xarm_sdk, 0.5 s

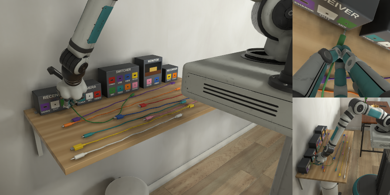R 668 297 976, 59 -10 -80, -40 -90 -19, 0, tips 0 -7 149, 7 -1 151, 3 8 151, -3 1 149, -10 -8 148. Base. Camera -161 588 1336, 71 -59 -38, -63 -77 1
arm.set_servo_cartesian([667.8, 297.4, 975.7, -166.8, -34.9, -31.7])
arm.set_gripper_position(0)
arm.move_thumb(0.0, -7.3, 148.9)
arm.move_index(7.2, -1.5, 150.6)
arm.move_middle(3.2, 7.6, 150.9)
arm.move_ring(-3.4, 1.4, 148.8)
arm.move_little(-10.5, -7.6, 148.0)
base.move(0.0, 0.0, 0.0)

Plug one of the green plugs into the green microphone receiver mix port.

arm.set_servo_cartesian([671.7, 297.9, 973.9, -166.7, -35.8, -30.7])
arm.set_gripper_position(330)
arm.move_thumb(0.0, 27.7, 121.0)
arm.move_index(-41.9, 13.5, 106.6)
arm.move_middle(-25.8, -35.5, 105.9)
arm.move_ring(25.6, -35.6, 106.8)
arm.move_little(28.5, 10.4, 110.0)
base.move(0.1, 0.0, 0.0)
